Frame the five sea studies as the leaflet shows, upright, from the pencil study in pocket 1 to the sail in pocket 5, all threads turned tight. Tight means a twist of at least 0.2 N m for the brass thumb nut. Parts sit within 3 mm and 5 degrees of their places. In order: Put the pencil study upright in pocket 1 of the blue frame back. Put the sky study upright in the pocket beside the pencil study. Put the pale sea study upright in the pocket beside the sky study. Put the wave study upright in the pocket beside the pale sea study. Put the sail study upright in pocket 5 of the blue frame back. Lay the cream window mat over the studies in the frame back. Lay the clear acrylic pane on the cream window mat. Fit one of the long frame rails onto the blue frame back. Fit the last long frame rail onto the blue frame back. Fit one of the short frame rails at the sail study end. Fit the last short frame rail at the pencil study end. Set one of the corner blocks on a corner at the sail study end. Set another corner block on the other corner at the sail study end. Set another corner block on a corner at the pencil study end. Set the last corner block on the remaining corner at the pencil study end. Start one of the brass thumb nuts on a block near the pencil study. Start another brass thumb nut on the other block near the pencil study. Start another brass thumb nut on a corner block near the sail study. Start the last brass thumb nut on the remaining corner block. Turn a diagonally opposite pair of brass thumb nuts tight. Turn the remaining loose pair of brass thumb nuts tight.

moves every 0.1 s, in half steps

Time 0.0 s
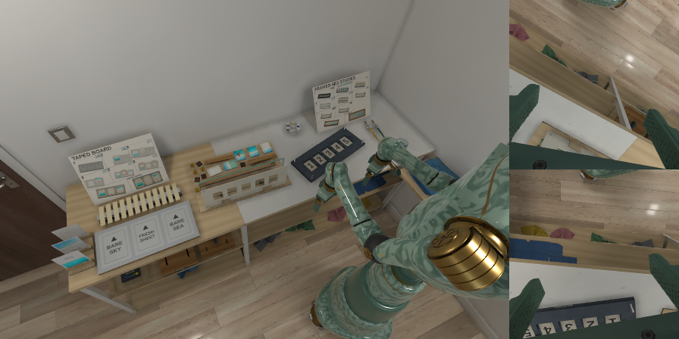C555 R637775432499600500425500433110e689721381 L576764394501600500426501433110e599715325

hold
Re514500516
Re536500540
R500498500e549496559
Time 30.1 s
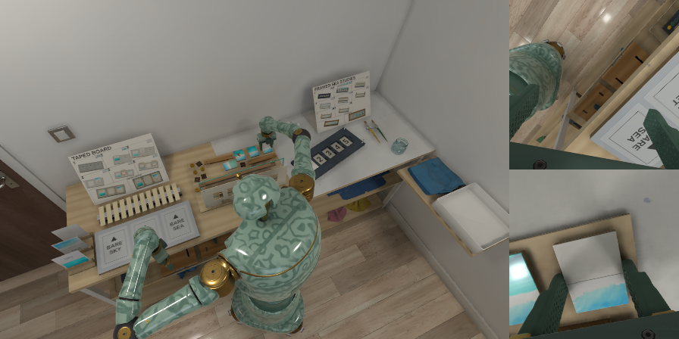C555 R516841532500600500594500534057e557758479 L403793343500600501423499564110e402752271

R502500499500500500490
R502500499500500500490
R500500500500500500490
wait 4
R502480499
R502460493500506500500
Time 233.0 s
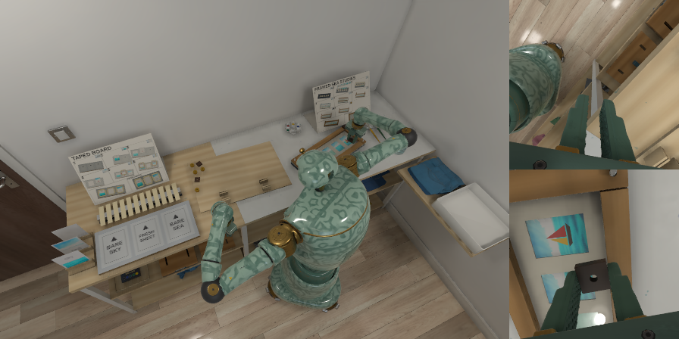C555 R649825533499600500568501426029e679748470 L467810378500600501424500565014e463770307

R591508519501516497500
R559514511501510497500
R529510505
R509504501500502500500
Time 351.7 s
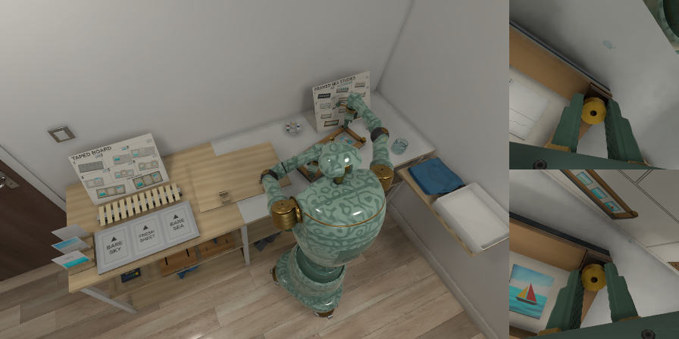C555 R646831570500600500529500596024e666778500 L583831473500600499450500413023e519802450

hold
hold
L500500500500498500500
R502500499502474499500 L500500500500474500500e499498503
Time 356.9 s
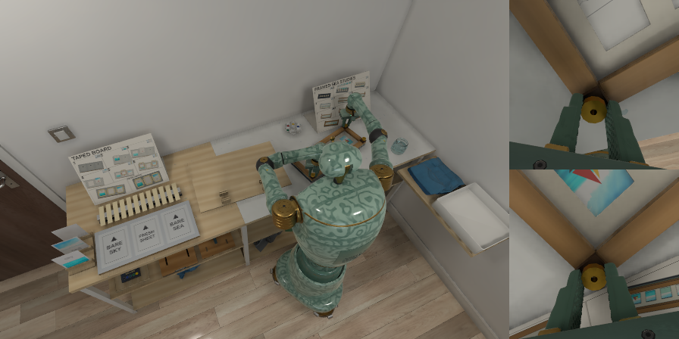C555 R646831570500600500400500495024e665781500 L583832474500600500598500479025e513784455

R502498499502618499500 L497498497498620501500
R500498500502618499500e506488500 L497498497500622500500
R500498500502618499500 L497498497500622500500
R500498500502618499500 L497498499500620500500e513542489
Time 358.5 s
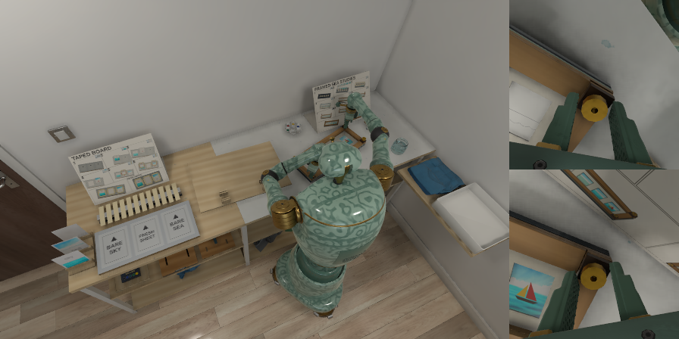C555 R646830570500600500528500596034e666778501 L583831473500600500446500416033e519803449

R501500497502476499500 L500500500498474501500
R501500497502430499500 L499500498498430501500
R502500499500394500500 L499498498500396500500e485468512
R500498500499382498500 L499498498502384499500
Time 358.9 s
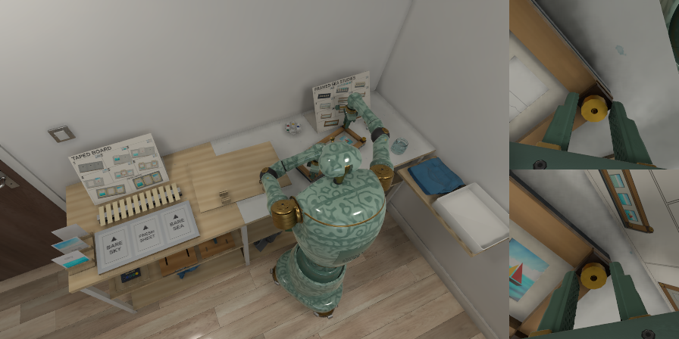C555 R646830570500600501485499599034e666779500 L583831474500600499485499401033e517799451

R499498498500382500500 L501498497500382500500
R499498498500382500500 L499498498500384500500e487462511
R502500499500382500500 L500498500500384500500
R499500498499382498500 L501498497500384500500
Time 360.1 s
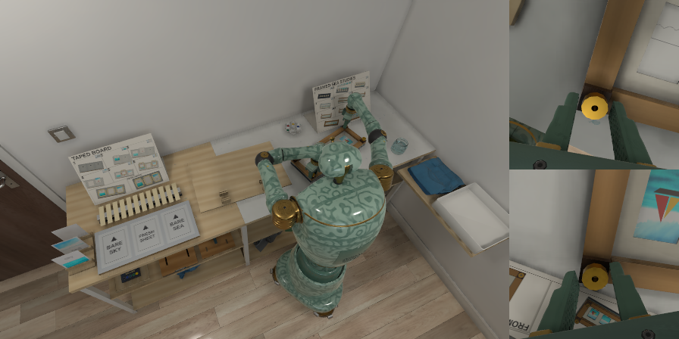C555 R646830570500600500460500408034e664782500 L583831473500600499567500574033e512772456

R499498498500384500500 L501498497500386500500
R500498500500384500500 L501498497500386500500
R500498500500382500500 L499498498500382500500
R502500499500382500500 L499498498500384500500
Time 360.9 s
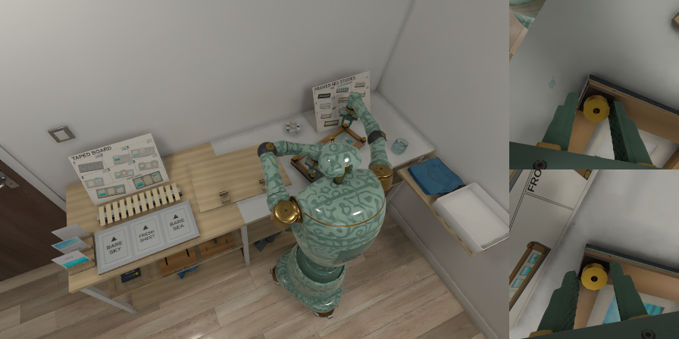C555 R646830570500600500592500462034e663784500 L583831473500600500425500566033e515755456

L501498497500384500500
L500498500501384502500
R501498497500502500467 L499500498500408500467
L499498498500454500500
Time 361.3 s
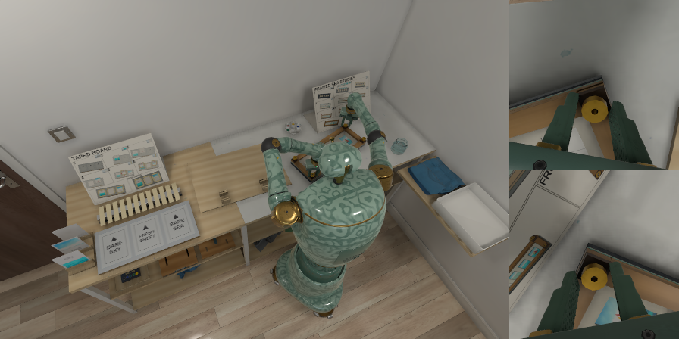C555 R646830570500600500596500472026e663784500 L583831474500600500401500484027e519746455

hold
R500498500
R500498500502526499500 L502498499500526500500
R500498500502570499500 L502498499500570500500
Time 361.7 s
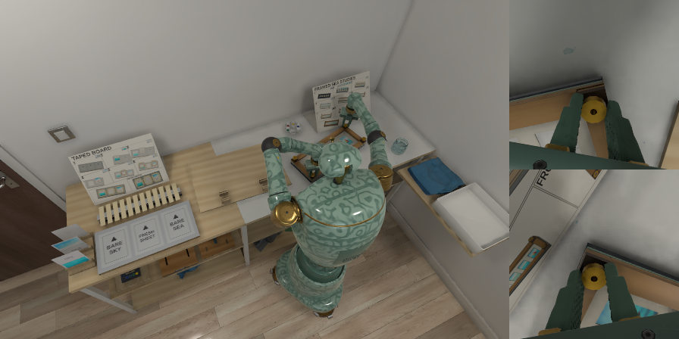C555 R646830570500600500596500471024e663784500 L582831474500600500402500480024e519746455

R500498500500606500500 L502498499499604498500
R500498500500618500500e502490499 L502498499499616498500
R500498500500620500500 L504498499499618498500
R500498500502618499500 L504498499499616498500
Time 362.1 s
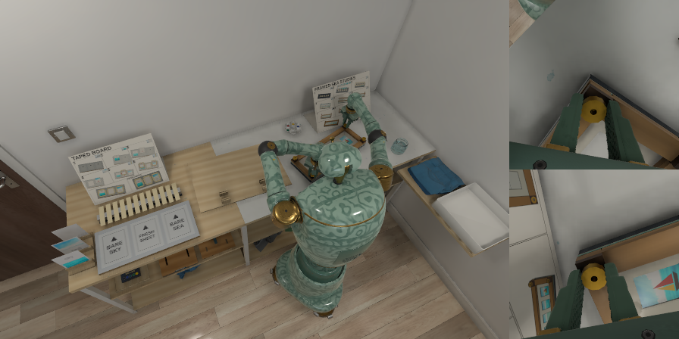C555 R646830570500600500541500409024e664783500 L582831473500600500419500559024e515754456

R500498500502618499500 L504498499499616498500
R500498500503620501500 L504498499499618498500
R500498500503620501500 L504498499499618498500e490552501
R500498500502618499500 L504498499499616498500
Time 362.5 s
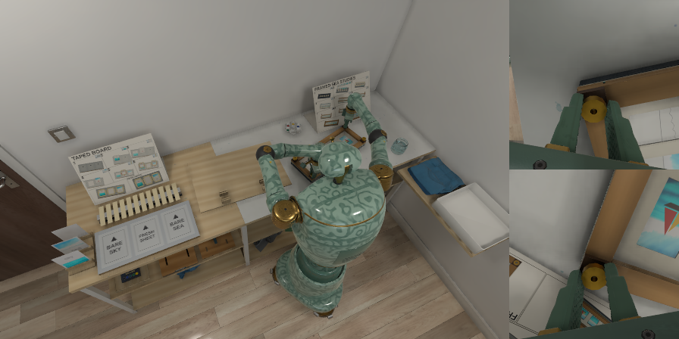C555 R646831570500600500468500405024e665782500 L582831474500600500479500598024e513764457

R498498501502620499500 L504498499499618498500
R500498500502620499500 L501498497499618498500
R500498500503620501500e507488502 L501498497500618500500
R500498500502620499500 L501498497500618500500
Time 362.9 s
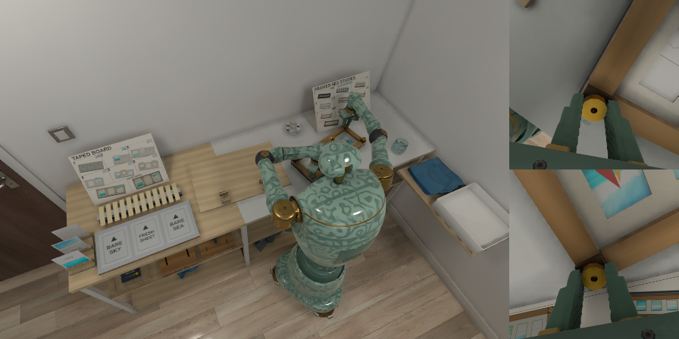C555 R646831570500600500407500463024e665781500 L583832474500600500558500581023e512773456

R500498500502618499500 L501498497499616498500e501548496
R500498500502620499500 L499498498499618498500
R500498500502620499500 L499498498499618498500
R500498500502620499500 L499498498500618500500
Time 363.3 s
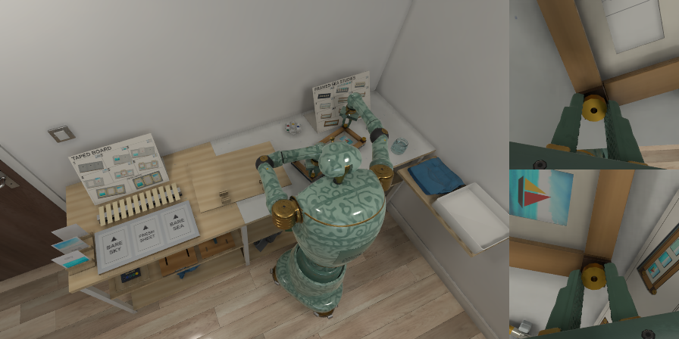C555 R646831570500600500411500547024e666780500 L583832474500600500599500511023e512782456

R500498500502594499500 L499498498500616500500e507544491
R500498500502548499500 L499498498500616500500
L499498498500592500500
L499498498499548498500
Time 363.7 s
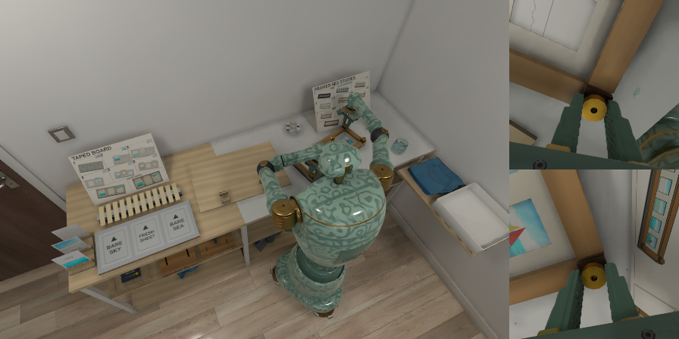C555 R646831570500600500447500585024e666779500 L583832474500600500575500434023e514789454

hold
hold
R500498500500536500500 L499498498498546501500
R500498500500566500500 L499498498498586501500e512532492
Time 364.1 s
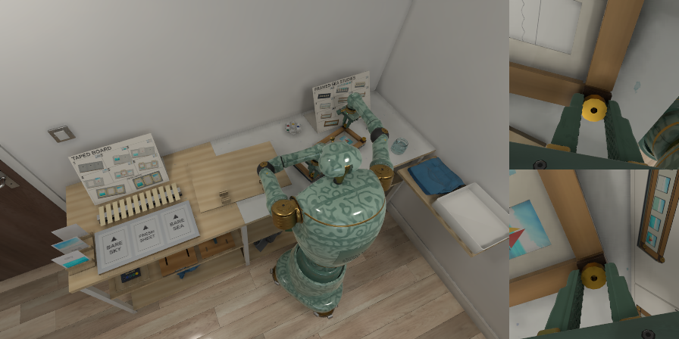C555 R646831570500600500454500589025e666779500 L583832474500600500558500419023e514791453

R497498499501552502500 L499498498500568500500
R497498499501522502500
L499498498500504500500
hold
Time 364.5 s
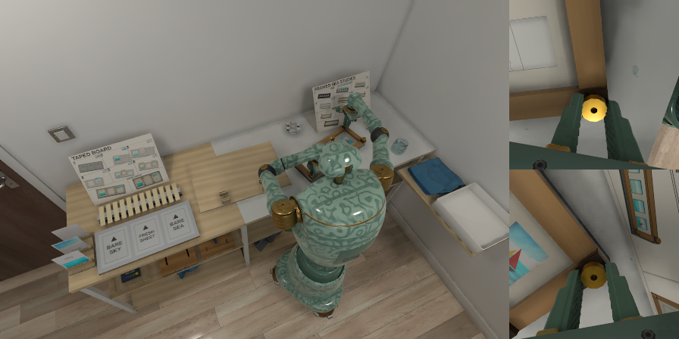C555 R646831570500600500476500597025e666779500 L583832473500600500531500405023e515795452

R497498499500508500500 L499498498500508500500
R497498499502546499500 L499498498500546500500
R498498501502580499500 L500498500500582500500
R500498500501566502500 L500498500500566500500
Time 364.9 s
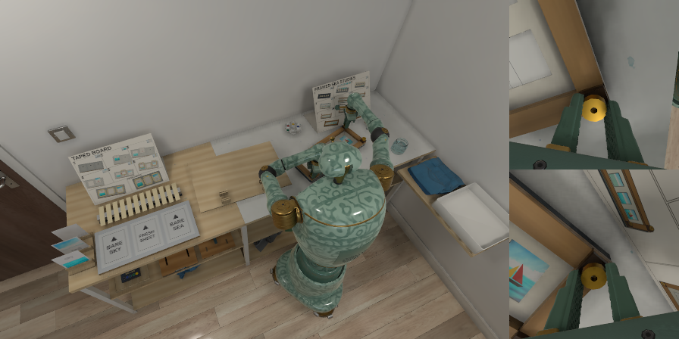C555 R646831570501600500506500600025e666778500 L583832473500600500501500400023e516797452

hold
R500498500
hold
R500498500500502500510 L500498500500500500510
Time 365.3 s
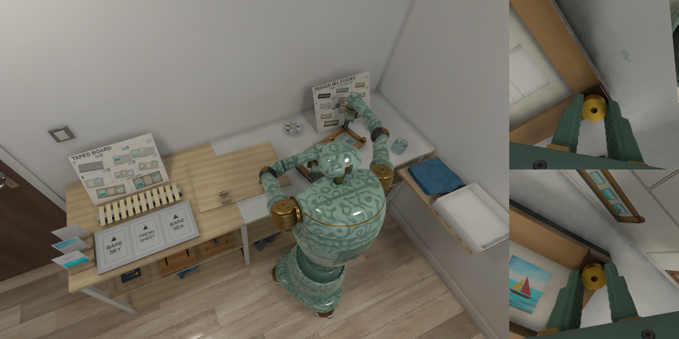C555 R646831570500600500517500599024e666778500 L583832473500600500490500400023e517798451

hold
hold
L499498498
R499498498502492499500 L499498498500492500500
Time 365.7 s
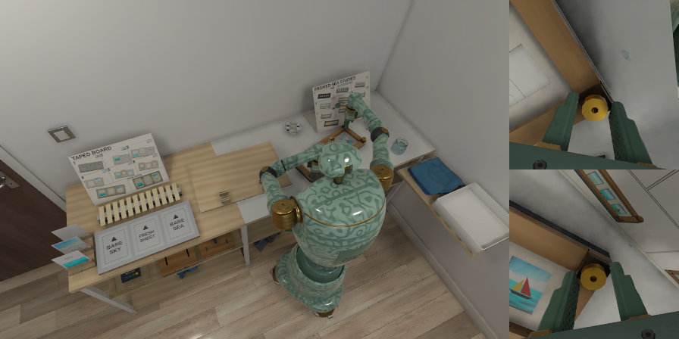C555 R646831570500600500518500598034e666778501 L583831474500600500490500401033e517798451

R499498498502456499500 L499500498500456500500e494492502
R502498499500418500500 L499500498500418500500
R502500499499396498500 L499500498500396500500
R499498498499392498500 L500498500500400500500
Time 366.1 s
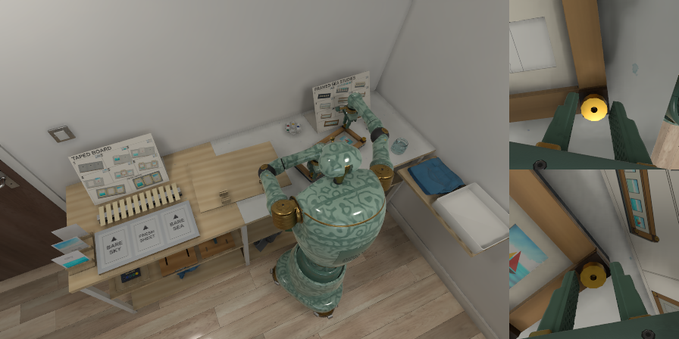C555 R646831570500600500469500595034e666779500 L583832473500600499538500408033e515793453

R499498498500390500500 L500498500500434500500e493480505
R500498500500392500500
R500500500500392500500
R499500498500398500467 L501498497500500500467
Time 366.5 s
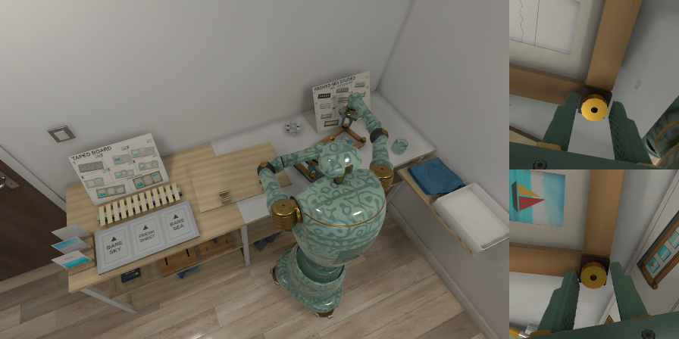C555 R646830570500600501411500545034e665780500 L583831474500600499563500423033e514791453

R499498498500436500500
R499498498500476500500
hold
R500498500500506500500 L501498497500508500500
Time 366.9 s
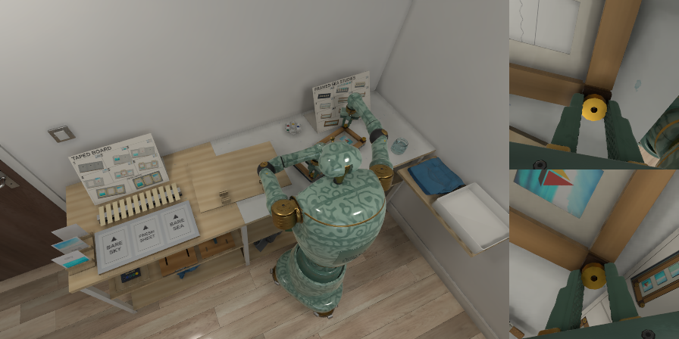C555 R646831570500600501402500517024e665781500 L583831474500600499564500423023e514791453

R500498500500538500500 L501498497500548500500
R500498500500568500500 L501498497500582500500
R499498498500556500500 L499498498499564498500
L500498500499528498500
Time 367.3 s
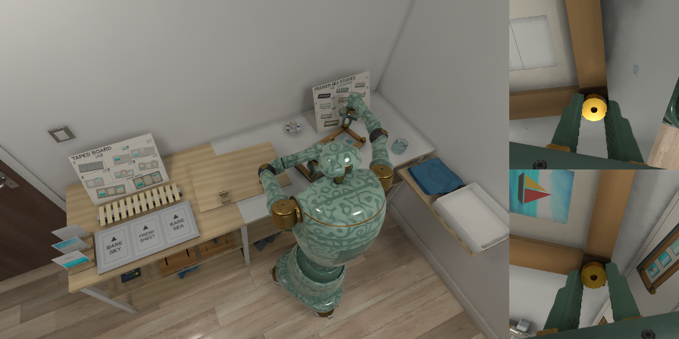C555 R646831571500600500411500545026e665780500 L583831474500600499532500405023e515794452

hold
L500498500500502500500
R499498498500508500500 L500498500500510500500
R499498498500546500500e504490501 L500498500500548500500e509520495
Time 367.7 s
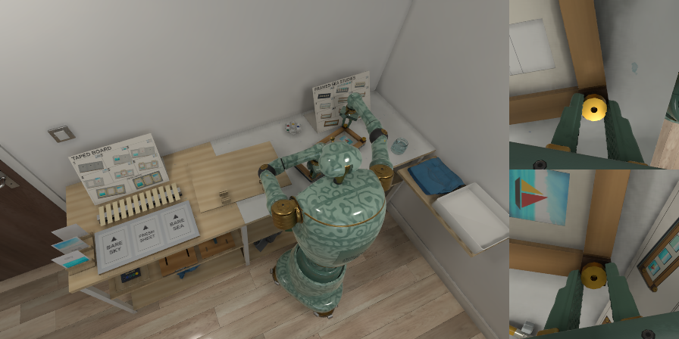C555 R646831570500600500414500551025e665780500 L583831474500600499525499403023e515795452

R499498498500580500500 L500498500500582500500
R500498500500562500500 L502498499500564500500
R500498500500526500500 L502498499500530500500
hold
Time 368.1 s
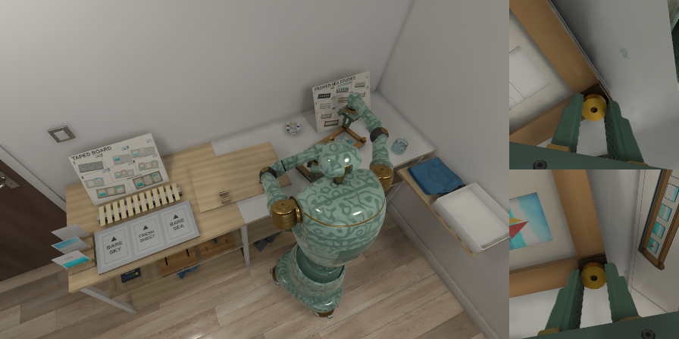C555 R646831570500600500440500580024e665779501 L583831473500600499486499401023e517798451

hold
R499498498500546500500 L500498500500522500500
R499498498503586501500 L500498500500540500500
R500498500503568501500 L500498500500534500500
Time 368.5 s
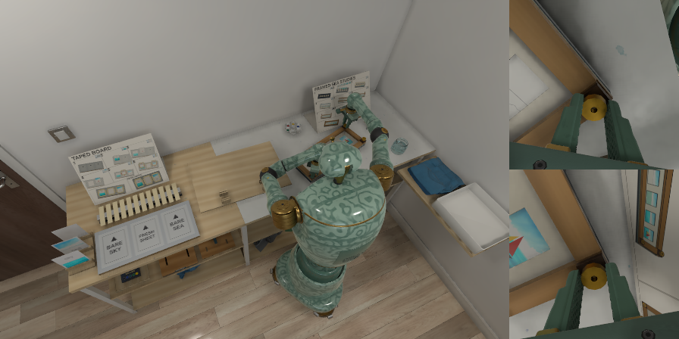C555 R646831570500600500458500591026e666779500 L583831473500600499477499403023e518799451

R500498500500528500500
hold
hold
R500498500500500500513 L500498500502502499514
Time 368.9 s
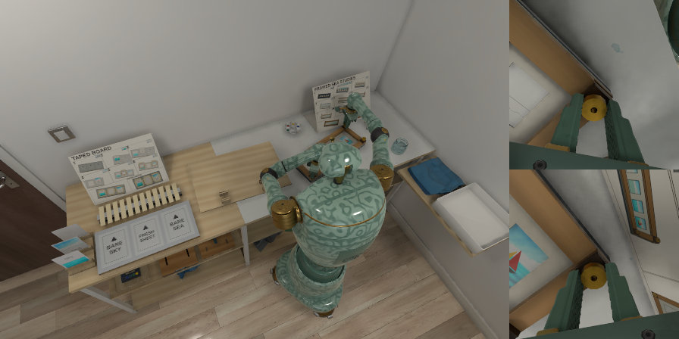C555 R646831570500600500478500598025e666779500 L583831473500600499467499406024e518800451

hold
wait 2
R499498498
hold
hold
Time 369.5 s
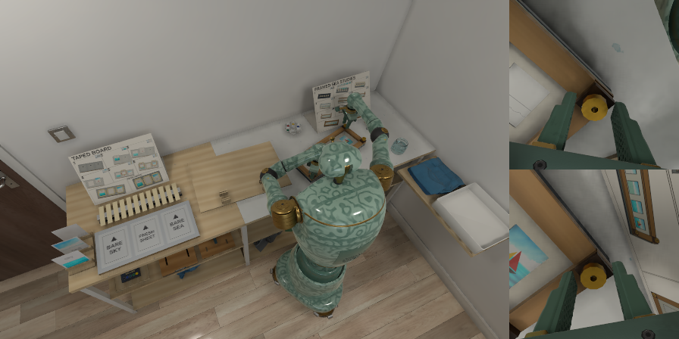C555 R646830570500600500478500598038e666778500 L583831474500600500466500406038e518800450

hold
hold
hold
R501500497
R501502497
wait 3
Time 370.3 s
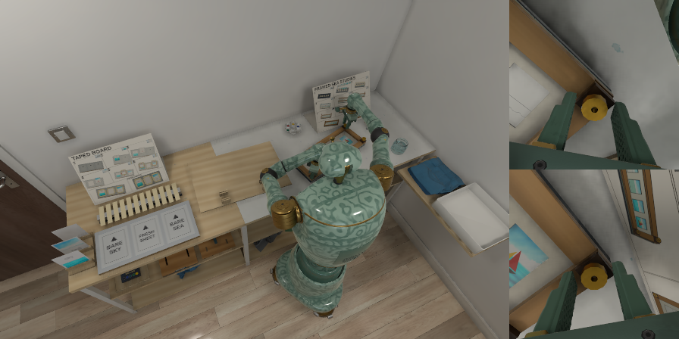C555 R646831570500600500478500598038e666779500 L583831474500600500466500406038e518800450

R499472498500490500500 L498478501500486500500
R499446498500474500500 L495460504500466500500
R503430497500440500500 L491466510500434500500e484454514
R504430494500410500500 L488486513499406498500e482464509
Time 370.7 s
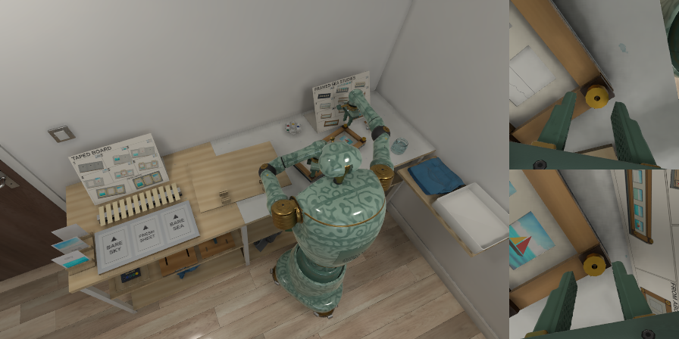C555 R646822570500600500458500591038e666775501 L582826475500600500490500400038e516793453

R504430494500394500500 L485496518499392498500e477464508
R504432492500390500500 L483496519500390500500e479462505
R504432492498390501500 L483496519500390500500
R504432492498392501500 L484496516502390499500
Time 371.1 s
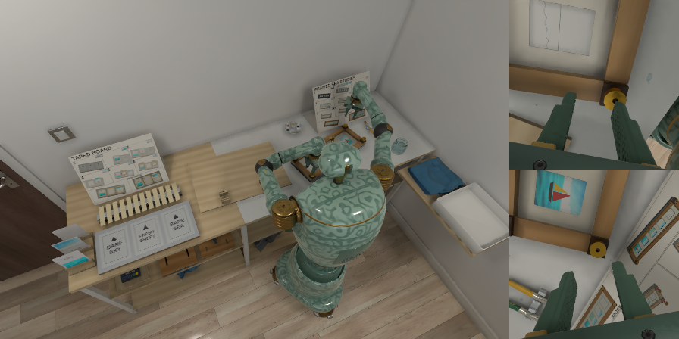C555 R647808569500600501406499534038e667770501 L578825479500600500564500423038e511785454

R504434492500392500500 L486496515502392499500
R506436492500390500500 L485496518500390500500
R515450482499390498500e517478494 L485496518500390500500e488464502
R524466470499390498500e547480483 L484496516500390500500e489468500
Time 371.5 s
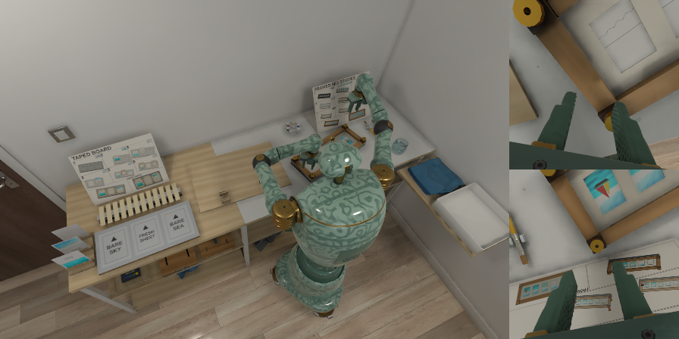C555 R648795567499600500410500456038e667765501 L575825483500600500600500493038e508776455

R535484456500392500500e571488473 L484496516500390500500
R540496450500392500500e575500467 L485496518502390499500
R538516451500390500500e572514464 L485496518502390499500
R531532457498390501500 L485496518500390500500
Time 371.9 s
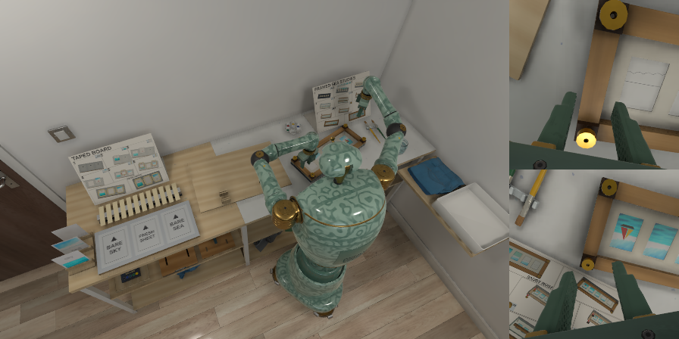C555 R655793559500600501458501409038e682765494 L572824486500600501581500559038e506769455

R527546463497390499500 L485496518500390500500
R524552466497392499500 L484496516500392500500
R525554468498392501500 L484496516500392500500
R525552468498392501500 L484496516500390500500
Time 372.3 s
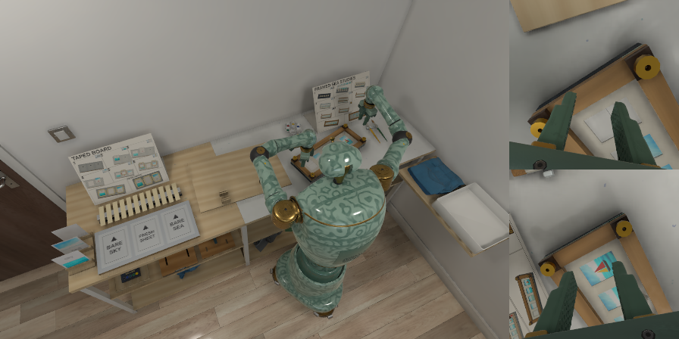C555 R661805551500600500545500411038e690774489 L569824491500600500505500600038e506760455

R525554468500390500500 L485496518500390500500
R523552469500390500500e527546467 L485496518500392500500
R523552469500390500500 L484496516500390500500
R522550471500398500500 L486498515500390500500
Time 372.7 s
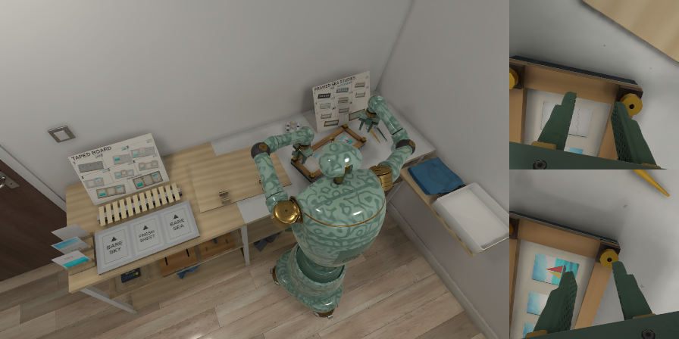C555 R666816544500600500595500470038e696783482 L565823495500600500432500573038e507753454

R519546476500418500500 L484496516500390500500
R514538485500446500500 L484496516500392500500
R506524492500472500500 L485496518501390502500
L485498518501392502500
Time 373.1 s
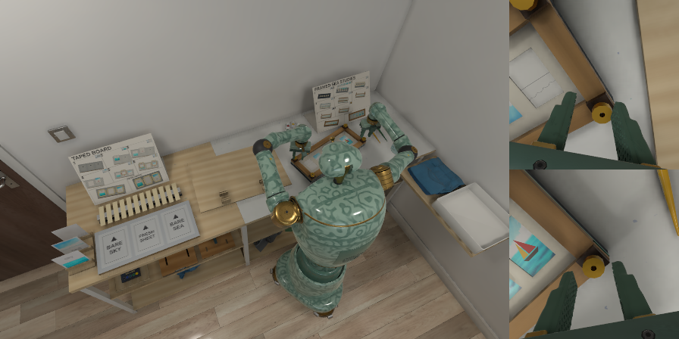C555 R669824541500600500599500512038e699788477 L563823498500600500401500511038e510746453

L485496518500392500500
L484498516502396499500e506488498
L489504512502416499500
L493512509500442500500
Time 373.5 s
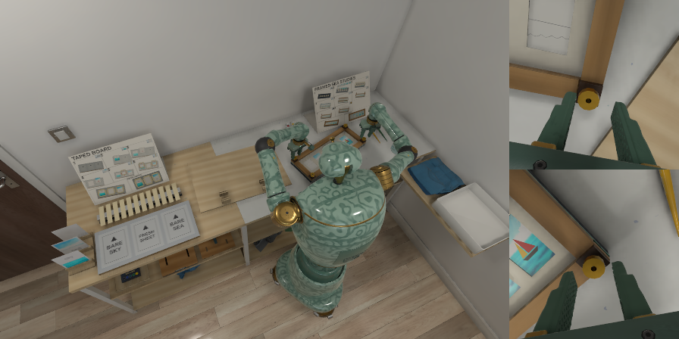C555 R669824541500600500599500513038e699788477 L560823502500600500420500440038e512743453

L497508503500470500500
hold
hold
hold
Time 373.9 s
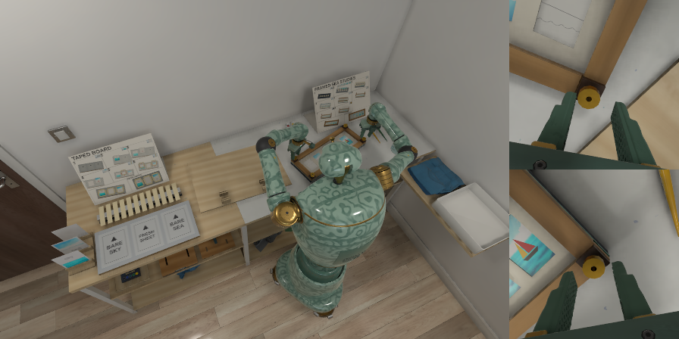C555 R669824541500600500599500513038e699788477 L559824503500600500434500425038e513743453

R499510498499498498500 L501512504
R499522496497498499500 L503522508501500502500e506526511
R499524496 L502524506e501530510
R499520498 L503520501e496526506
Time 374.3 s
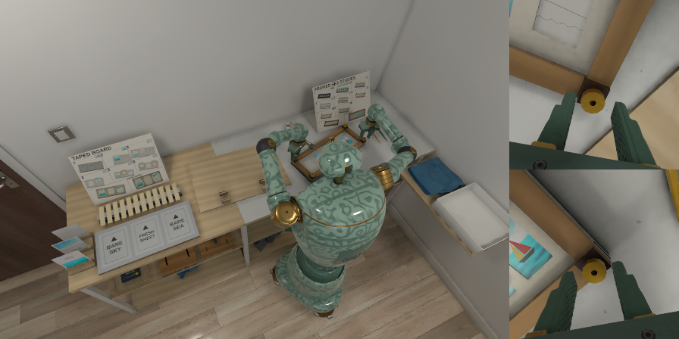C555 R669828540500600499599500514038e699789477 L559828504499600500433499425038e513747454

R499518498 L502518499
R499516498 L499516498
hold
L499502498
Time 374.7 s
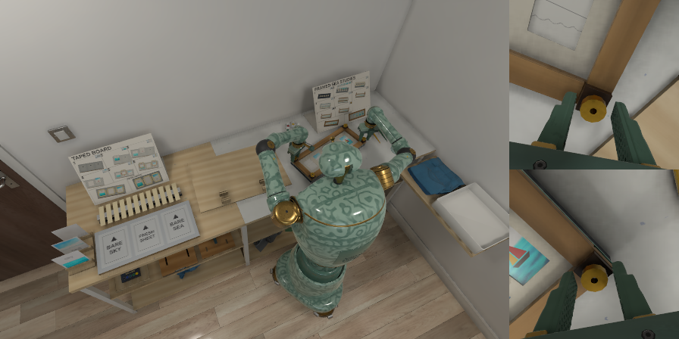C555 R668831540500600499599500514038e699791476 L559831504499600500433500425038e513750455

hold
L500500500
hold
R500500500500500500462 L500500500500500500462
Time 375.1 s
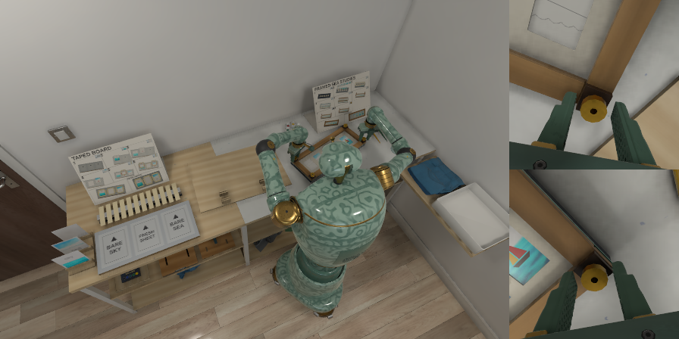C555 R668831540500600499599500514038e699791476 L559831504499600500433500425038e513750455

hold
hold
hold
R499498498500508500500 L499498498500506500500
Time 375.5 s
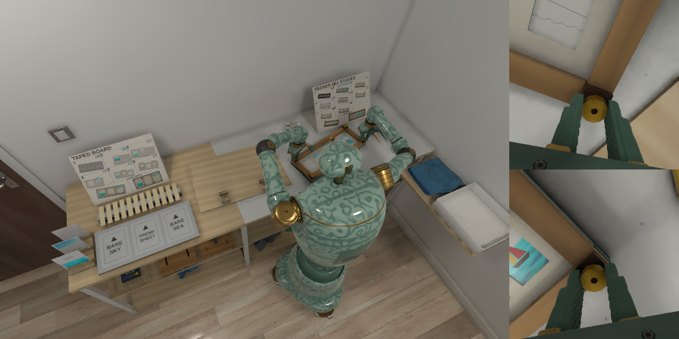C555 R669831540500600499599500514024e698791476 L559831504499600500433500425023e513750455

R499498498500548500500 L499498498500546500500
R499498498502592499500 L499498498499588498500
R499498498501616497500e506486500 L499498498499610498500
R499498498501620497500 L499498498499614498500
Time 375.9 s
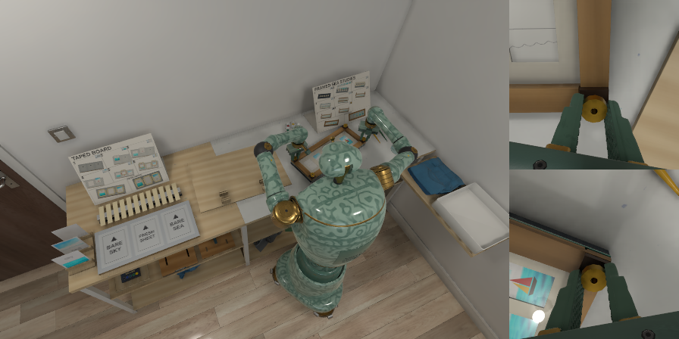C555 R668831540500600499592500460024e700789476 L559831504500600500405500468023e510755455

R499498498499620498500 L499498498500616500500
R501498497499618498500 L500498500500614500500
R501498497501622497500 L500498500497616499500
R501498497501622497500 L500498500498614501500e493528498
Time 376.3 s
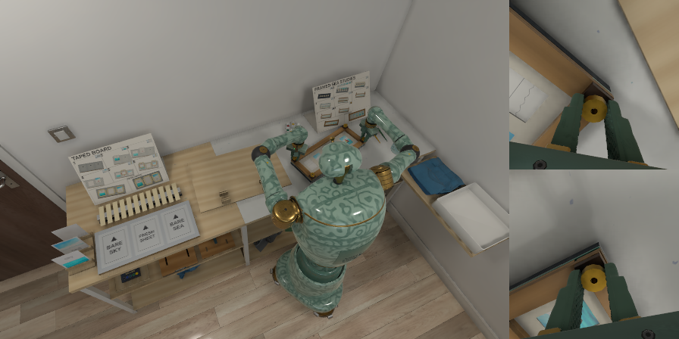C555 R668831540500600499539499408024e701785476 L559831504500600500408499540023e507762455

R501498497499620498500 L500498500500614500500
R499498498500618500500 L498498501499614498500
R499498498500620500500 L498496501499614498500
R501498497499620498500 L498496501500614500500
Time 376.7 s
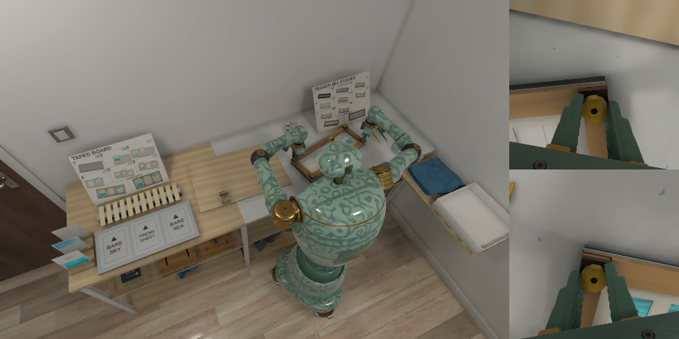C555 R668831541500600499445499417024e702782476 L559832504500600500478500597023e506769455

R501498497499620498500 L500496500500614500500
R501498497499620498500 L500496500500614500500
R501498497501622497500 L499496498500614500500
R501498497501620497500 L499496498500614500500
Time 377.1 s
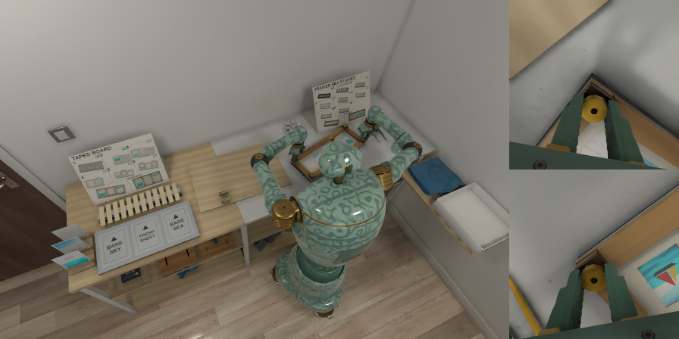C555 R668831541500600499401500488024e702780476 L559832504499600500556500583023e506775454

R501498497501620497500 L499496498498616501500
R501498497501620497500 L500496500498616501500
R501498497501620497500 L500496500498614501500
R499498498501620497500 L499496498500614500500
